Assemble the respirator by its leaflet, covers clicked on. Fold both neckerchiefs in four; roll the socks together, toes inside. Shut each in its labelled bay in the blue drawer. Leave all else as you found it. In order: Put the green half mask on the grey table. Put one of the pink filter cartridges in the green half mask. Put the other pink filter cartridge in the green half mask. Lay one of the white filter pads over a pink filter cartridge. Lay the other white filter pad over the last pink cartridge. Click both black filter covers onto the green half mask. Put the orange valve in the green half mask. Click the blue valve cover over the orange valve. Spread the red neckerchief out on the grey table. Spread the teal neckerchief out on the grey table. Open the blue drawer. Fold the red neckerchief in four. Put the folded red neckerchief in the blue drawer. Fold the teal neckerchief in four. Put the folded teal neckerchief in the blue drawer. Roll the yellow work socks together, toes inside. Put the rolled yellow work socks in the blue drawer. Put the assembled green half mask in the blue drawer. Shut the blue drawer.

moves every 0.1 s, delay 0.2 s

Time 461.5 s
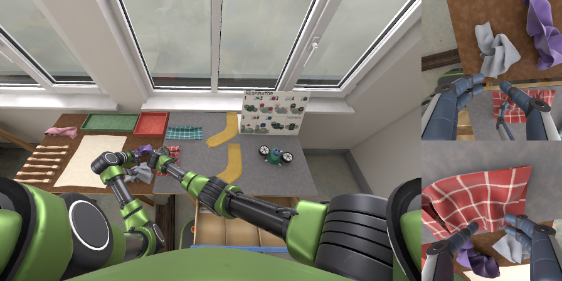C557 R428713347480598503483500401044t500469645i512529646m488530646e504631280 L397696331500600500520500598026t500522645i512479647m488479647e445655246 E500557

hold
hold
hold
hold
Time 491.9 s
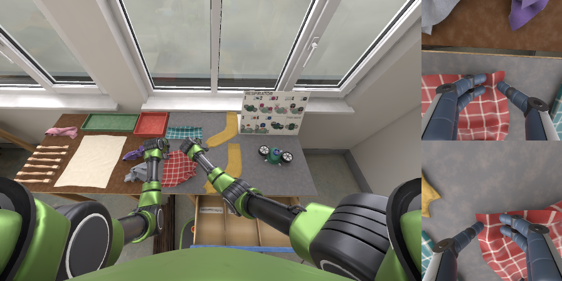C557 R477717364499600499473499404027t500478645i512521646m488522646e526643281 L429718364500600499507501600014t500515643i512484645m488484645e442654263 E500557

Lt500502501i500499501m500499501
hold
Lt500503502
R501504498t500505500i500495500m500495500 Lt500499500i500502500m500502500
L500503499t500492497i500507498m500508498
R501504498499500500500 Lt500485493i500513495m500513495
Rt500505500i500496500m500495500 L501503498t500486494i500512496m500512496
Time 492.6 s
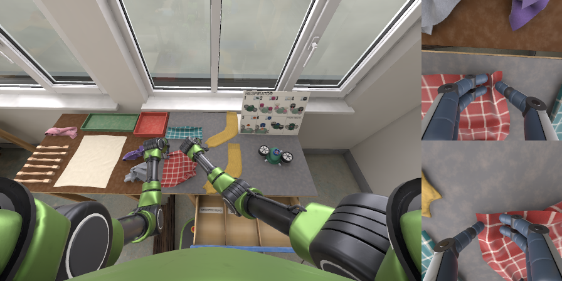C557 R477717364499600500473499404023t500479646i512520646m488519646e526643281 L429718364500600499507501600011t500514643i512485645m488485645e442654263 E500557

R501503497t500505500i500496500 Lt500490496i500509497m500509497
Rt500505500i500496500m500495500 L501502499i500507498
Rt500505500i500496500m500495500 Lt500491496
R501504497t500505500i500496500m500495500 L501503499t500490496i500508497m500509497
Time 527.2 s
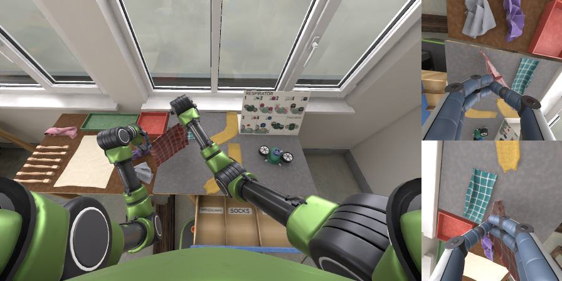C557 R461660385495599513540514409000t500493645i512503646m488504647e519633295 L421660349512598514492487599000t500505641i512494644m488493644e441655256 E500557

hold
hold
hold
hold
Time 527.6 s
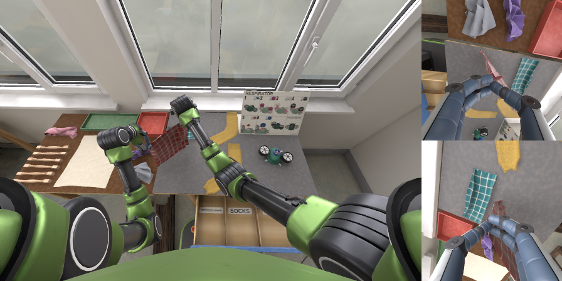C557 R461660385495599513540514409000t500493645i512503646m488504647e519633295 L421660349512598514492487599000t500505641i512494644m488493644e441655256 E500557

hold
hold
hold
hold
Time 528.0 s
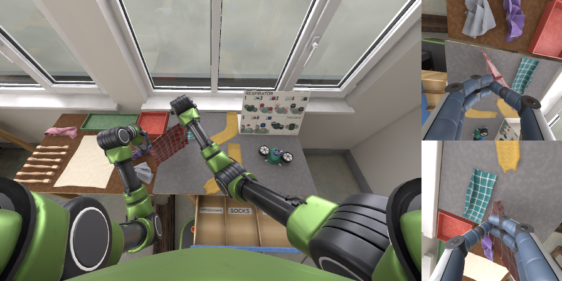C557 R461660385495599513540514409000t500493645i512503646m488504647e519633295 L421660349512598514492487599000t500505641i512494644m488493644e441655256 E500557

hold
hold
hold
hold
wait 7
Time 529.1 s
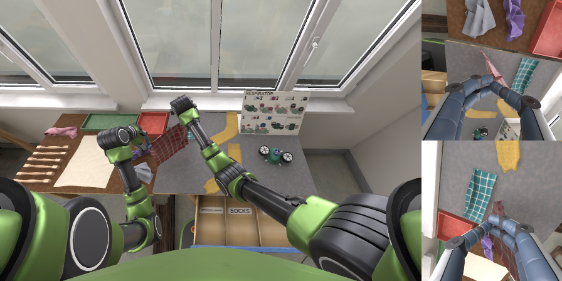C557 R461660385495599513540514409000t500493645i512503646m488504647e519633295 L421660349512598514492487599000t500505641i512494644m488493644e441655256 E500557

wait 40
R501503499 L501503498501501499500
R501507498 L502507497
R502512497 L503512496501502499500
R504514496 L504514495
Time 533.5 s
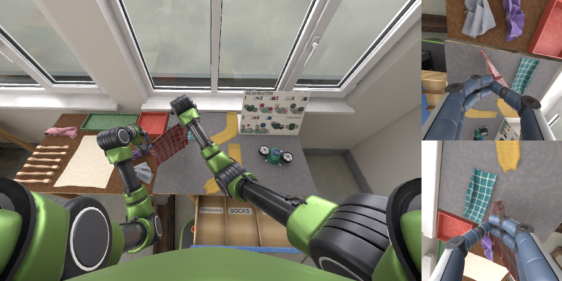C557 R461661385495599513540514409000t500493645i512503646m488504647e519633295 L421661349513598515493486599000t500505641i512494644m488493644e441655255 E500557

R508514492501501501500 L507514492501502500500
R511511489 L511512489
R513509486 L513510486501501500500
R514509485500501500500 L514509485501501500500
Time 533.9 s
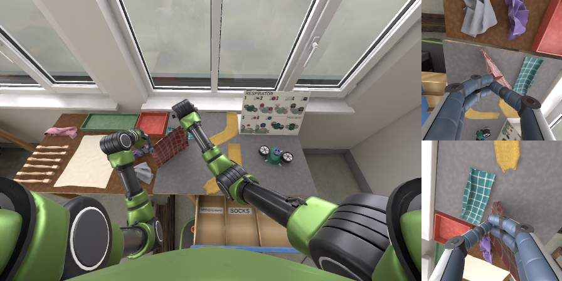C557 R463666383494599513540514409000t500493645i512503646m488504647e522636292 L423666347513598515495486599000t500505641i512494644m488493644e443655250 E500557

R514511485500501500500 L514510485501502500500
R514511486 L513511486
R513513487501501500500 L512513487
R512514488 L512513487500501500500
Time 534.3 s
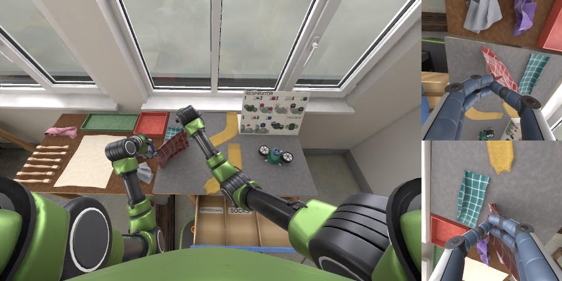C557 R468670377494599514539515409000t500493645i512503646m488504647e526640286 L428670341514598516496485599000t500505641i512494644m488493644e446655241 E500557

R512514488 L512514487501502500500
R512515487500501500500 L512514487
R512514487 L512514487
R512514488 L512515487500501500500
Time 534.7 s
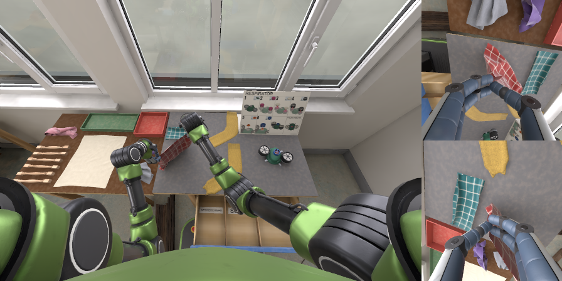C557 R471674373494599514538515409000t500493645i512503646m488504647e530644281 L432674337514598516497484599000t500505641i512494644m488493644e449654234 E500557

R512514488500501500500 L512515488500502500500
R512514488 L511515488
R512515487501501500500 L511514488
R511515488 L511514487501501500500
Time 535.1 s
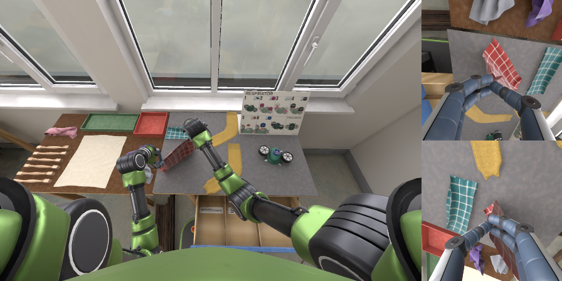C557 R475679370494599514537515409000t500493645i512503646m488504647e533647277 L436680333514598516499484599000t500505641i512494644m488493644e450653227 E500557

R512515488501501500500 L512514487
R512514488 L512514487501502500500
R512515487500501500500 L511515488
R512514488 L511515488500502500500
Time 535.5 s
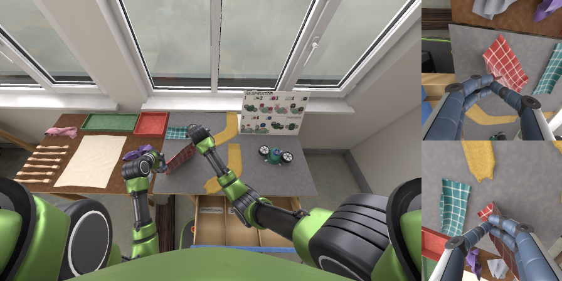C557 R479685366494599515536516408000t500493645i512503646m488504647e537649271 L439685329514598516500483599000t500505641i512494644m488493644e451652221 E500557

R512514488 L511514488
R512515488501501500500 L512514487501502500500
R511515488 L512514487
R511514488 L511515487
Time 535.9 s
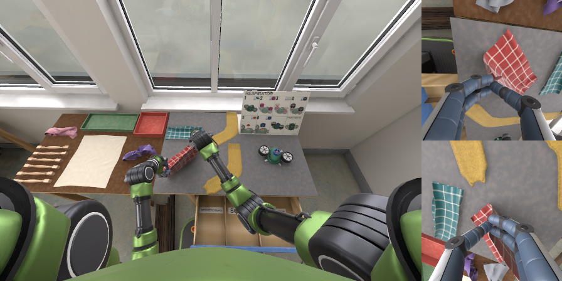C557 R482690362494599515536516408000t500493645i512503646m488504647e540651267 L443690326514598516502483599000t500505641i512494644m488493644e451650215 E500557

R510513488500501501500 L510513488501501500500
R510512490 L509512490
R508509492 L508509492500501500500
R506507493 L506507494500501500500
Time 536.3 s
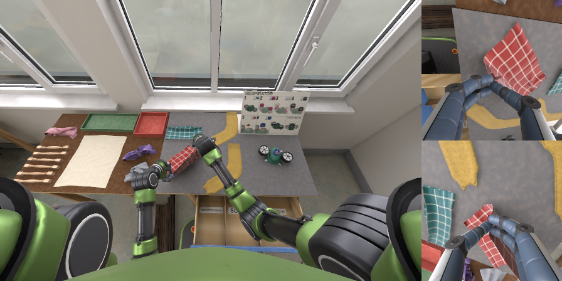C557 R486695358494599516535517408000t500493645i512503646m488504647e543653262 L446695322515597517504482598000t500505641i512494644m488493644e450648210 E500557

R504504496 L504504495
R502502497 L502502497
hold
hold
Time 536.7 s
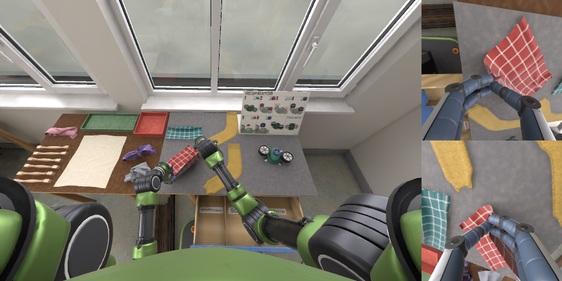C557 R487697357494599516534517408000t500493645i512503646m488504647e545653260 L448697320515597517504482598000t500505641i512494644m488493644e449647208 E500557

hold
hold
hold
hold
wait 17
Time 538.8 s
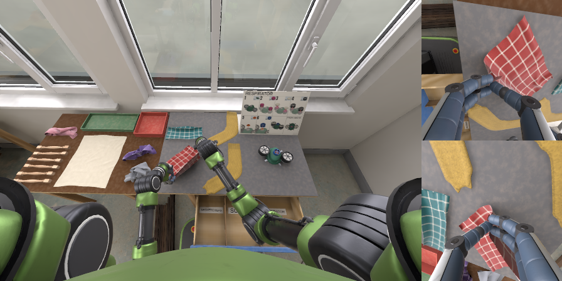C557 R487697357494599516535517408000t500493645i512503646m488504647e545653260 L448697320515597517504482598000t500505641i512494644m488493644e450647208 E500557

hold
hold
hold
hold
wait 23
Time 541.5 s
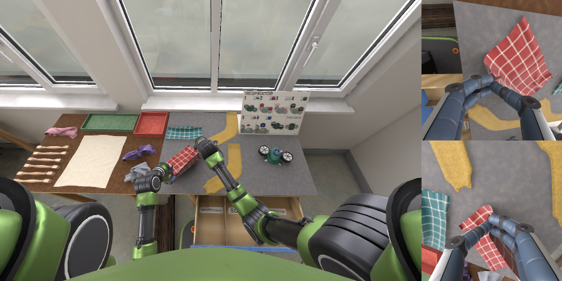C557 R487697357494599516535517408000t500493645i512503646m488504647e545653260 L448697321515597517504482598000t500505641i512494644m488493644e450647208 E500557

hold
R498500502501500500500 L498500501
R495501504 L495500503500499500500
R492502507 L492501506501498501500
R491503509 L490502508501498501500
R490503510501499500500 L489504509501498501500
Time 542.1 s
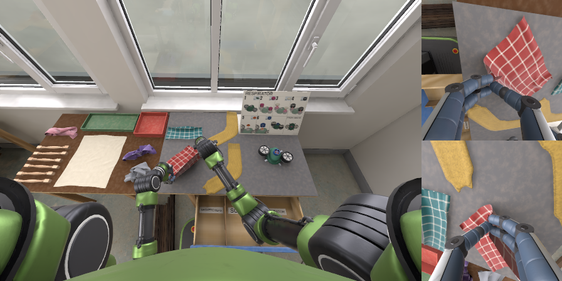C557 R486697358494598516535517408000t500493645i512503646m488504647e544653262 L447697321515597517504482598000t500505641i512494644m488493644e450648209 E500557

R489504510 L489505509500498500500
R488505510501498500500 L489505509500497501500
R489505510 L489505509501497501500
R489506510 L489506509501497501500
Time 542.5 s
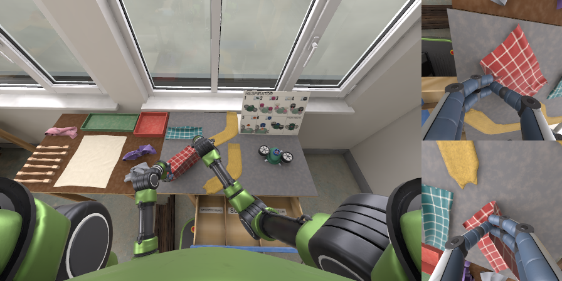C557 R482698361494598517535518408000t500493645i512503646m488504647e541652265 L443699325514597518502482598000t500505641i512494644m488493644e451649213 E500557

R489506510501499501500 L489507509
R490507509 L489507509501498501500
R490507509501498500500 L490508509501497501500
R490508509501498500500 L490508509
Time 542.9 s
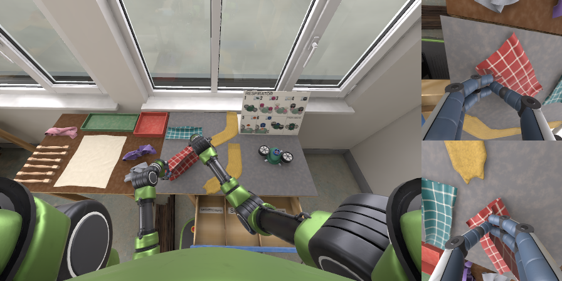C557 R478701365493598517537518409000t500493645i512503646m488504647e538651269 L439701328512597519499481598000t500505641i512494644m488493644e452650216 E500557

R490509508 L490509508500497501500
R490509508501499501500 L491509507
R491510508 L491509507501497501500
R491510508501499500500 L491509507
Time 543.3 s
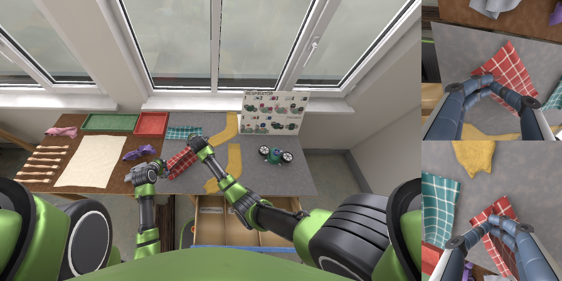C557 R475704368493598518539519410000t500493645i512503646m488504647e536649272 L436704331511597520496481598000t500505641i512494644m488493644e451651220 E500557

R491511508501499500500 L492511507501497501500
R492511507501498500500 L492511507
R492511507 L492512506501497501500
R493511506 L492511505
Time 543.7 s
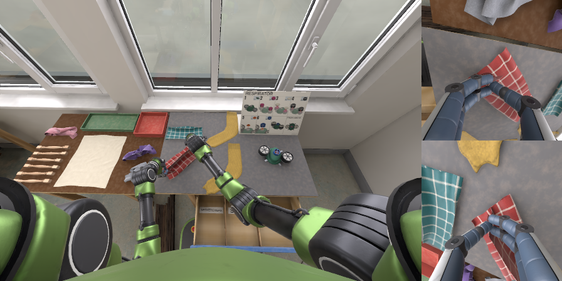C557 R471708371492598518540520410000t500493645i512503646m488504647e533647276 L433708334510597521493480598000t500505641i512494644m488493644e451652222 E500557

R494510505501499501500 L494510504501498500500
R495508504 L495508503500498500500
R497506503 L497506503
R499503502
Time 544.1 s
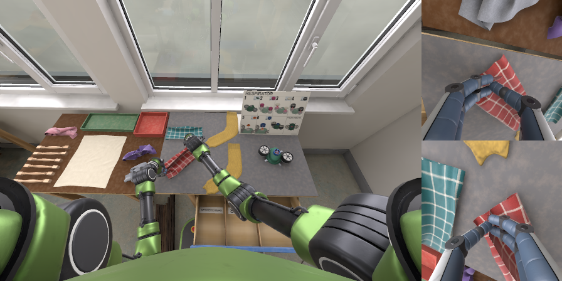C557 R469712373492598519541520411000t500493645i512503646m488504647e531646278 L430712336509597522491479597000t500505641i512494644m488493644e451653224 E500557

hold
L500500499
hold
hold
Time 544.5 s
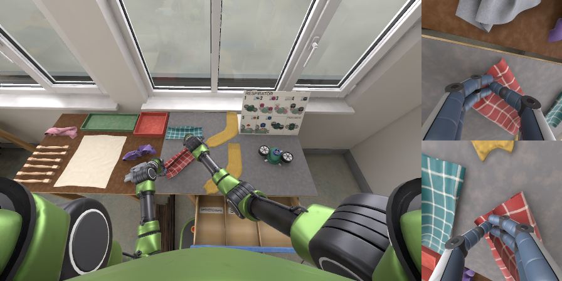C557 R468713374491598519541521411000t500493645i512503646m488504647e530645279 L429713337509597521490479597000t500505641i512494644m488493644e451653225 E500557

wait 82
R500501500t500519489i500487493m500484492 L500500500t500490495i500508496m500509496
R499502500t500508495i500498497m500496496 L500502501t500499499i500500499m500501499
R499503501t500493499i500510500m500510499 L499503501t500511503i500490502m500491502
R498503501t500487501i500515501m500515500 L498503501t500516504i500486502m500486502
R498503502t500485501i500516501m500516501 L498503501t500516504i500486502m500486502
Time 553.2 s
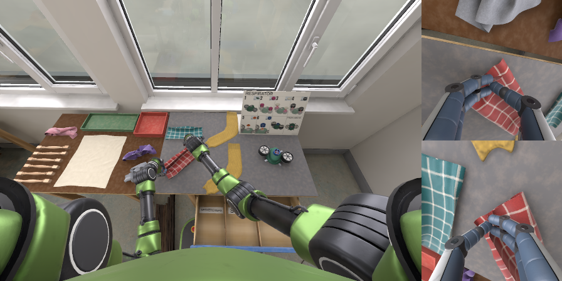C557 R468714374491598519541521411000t500493645i512505645m488505646e530645280 L429714337508597521490479597000t500505641i512493644m488493644e451653226 E500557

R498502502t500491501i500509501m500510501 L498502502t500509502i500492501m500492501
R497500504t500497500m500503500 L497501503i500497501
R496500505 L495499505
R494499506 L494499506
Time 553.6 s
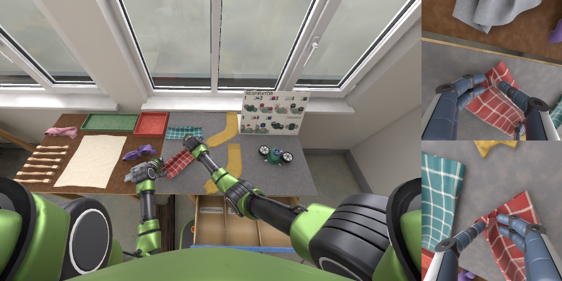C557 R467715375491598519541521411023t500479645i512519646m488520647e529644281 L428715338509597521490479597025t500522645i512479646m488479646e451653227 E500557

R493499506 L493499507
R492499507 L493499508
R492499508 L492499508
R492498509 L492498509
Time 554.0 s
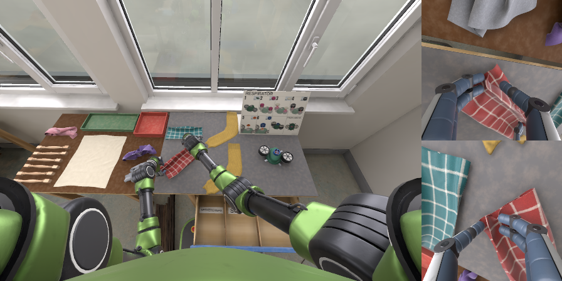C557 R464715378491598519541521411023t500479645i512519647m488519646e526641284 L426715341509597521490479597026t500522645i512479647m488479646e450654230 E500557

R492496509 L491496509
R492493508 L492493508
R493489507 L493489507
R495483505 L496484505
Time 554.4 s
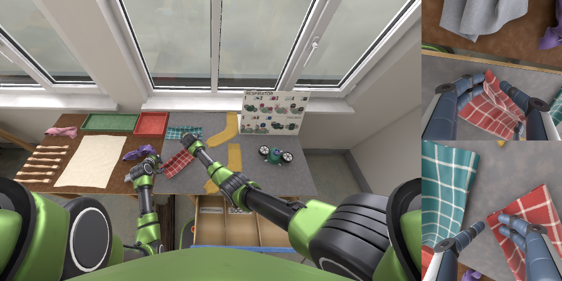C557 R462714381491598519541521411023t500479645i512519647m488519646e523638288 L423714343509597521490479597026t500522645i512479647m488479646e449654234 E500557

R497479502 L498479503
R500476500 L500476500
R502475498 L501474498
R502477497 L502477497
